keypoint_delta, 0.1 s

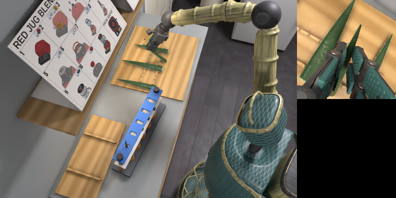R 10 1228 1097, -41 91 1, 3 1 100, 12. Base. Camera 2223, 0 86 52, 100 0 0

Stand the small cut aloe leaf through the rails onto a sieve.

R527498500480487490473487481
